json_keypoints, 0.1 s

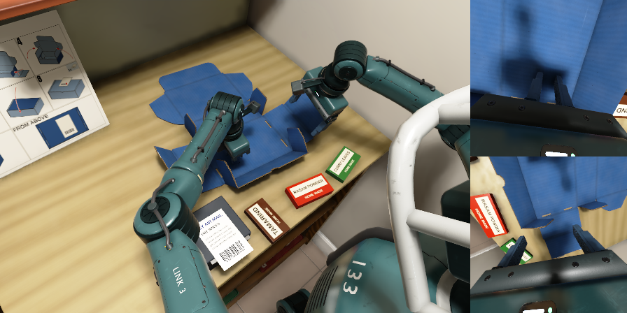R 494 -253 143, 22 1 -98, 97 3 22, 92. L 537 -81 17, 1 -21 -98, -100 -2 -1, 24. Base. Camera 113 270 758, 45 -39 -80, -50 -85 13
{"right": {"points": [467.7, -254.3, 259.6, 439.3, -254.7, 130.1, 548.9, -251.2, 154.9]}, "left": {"points": [535.2, -55.9, 134.0, 514.7, -81.5, 16.5, 558.5, -80.8, 16.9]}, "base": [0.0, 0.0, 0.000]}

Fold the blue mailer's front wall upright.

{"right": {"points": [471.8, -255.0, 238.4, 443.4, -255.5, 109.0, 553.0, -251.6, 133.7]}, "left": {"points": [533.8, -55.4, 123.1, 512.8, -80.5, 5.6, 556.8, -79.6, 5.8]}}
